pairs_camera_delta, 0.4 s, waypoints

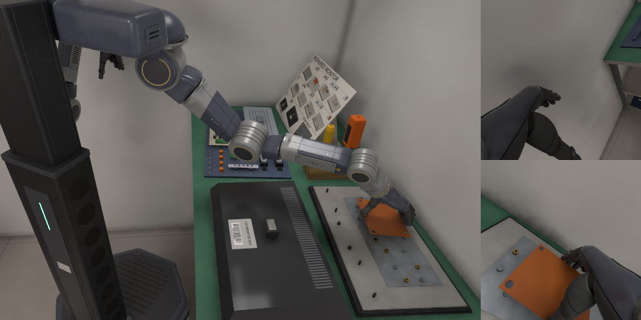R 413 164 939, 1 80 61, 100 -5 5, 96, tips 15 -21 119, 21 104 125, 4 101 125, -13 99 121, -28 98 106. L -505 -348 1282, -7 82 57, -37 51 -78, 96, tips 15 12 123, 21 -106 124, 4 -106 125, -13 -107 122, -28 -104 102. Base. Camera 689, 7 -82 -57

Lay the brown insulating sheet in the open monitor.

R: position x=+2 y=+1 z=+1 rotation rx=-0.3 ry=+0.2 rz=-0.3 grip=-3 thumb thumb_x=-1 thumb_y=+3 thumb_z=+1 index index_x=+0 index_y=-3 index_z=+1 middle middle_x=+0 middle_y=-3 middle_z=+0 ring ring_x=+0 ring_y=-2 ring_z=+0 little little_x=+0 little_y=+0 little_z=+0 | L: position x=-1 y=+0 z=+0 rotation rx=+0.0 ry=+0.0 rz=-0.1 | base forward=+0 left=+0 turn_left=+0.0
